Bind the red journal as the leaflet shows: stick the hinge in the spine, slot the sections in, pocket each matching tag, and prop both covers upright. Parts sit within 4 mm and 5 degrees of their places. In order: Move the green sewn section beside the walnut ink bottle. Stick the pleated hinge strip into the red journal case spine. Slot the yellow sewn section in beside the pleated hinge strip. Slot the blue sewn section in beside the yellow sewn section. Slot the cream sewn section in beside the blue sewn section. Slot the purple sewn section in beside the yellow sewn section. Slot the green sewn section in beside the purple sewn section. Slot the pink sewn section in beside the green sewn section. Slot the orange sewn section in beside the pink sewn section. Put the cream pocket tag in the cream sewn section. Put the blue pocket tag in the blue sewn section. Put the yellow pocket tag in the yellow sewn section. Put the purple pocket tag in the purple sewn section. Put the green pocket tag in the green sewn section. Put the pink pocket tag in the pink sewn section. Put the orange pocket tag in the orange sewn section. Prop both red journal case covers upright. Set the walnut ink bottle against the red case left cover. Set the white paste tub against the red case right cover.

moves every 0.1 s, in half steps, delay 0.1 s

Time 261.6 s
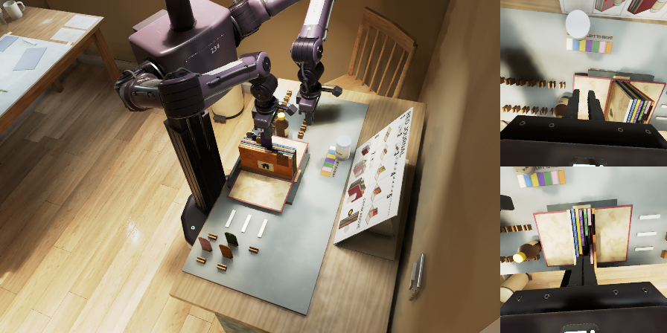C553 R491743467500600500463500407001e444645416 L527750487500600500462500407014e546652553

hold
hold
R496498500
hold
R494500499
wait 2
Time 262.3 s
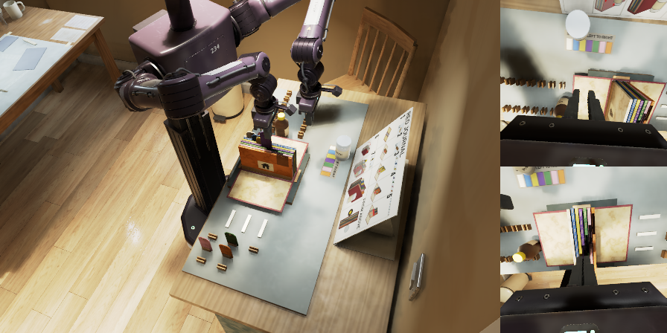C553 R490743467500600501463500407001e444645416 L527750487500600500462500407014e546652553

hold
R498506499
R498516499
R497530501
R497540501
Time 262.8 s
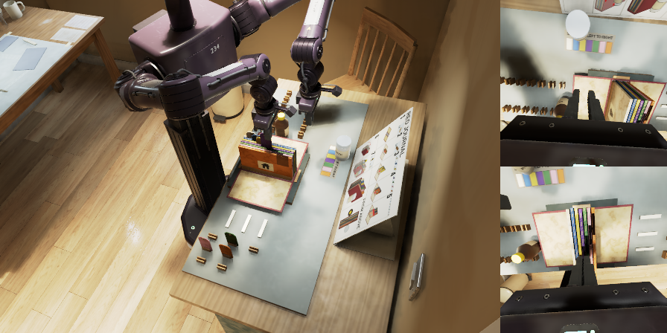C553 R490745467500600501463500407001e445646416 L527750487500600500462500407014e546652553

R496536498
R496526498499500497513
R496512500
R496504500500500500500
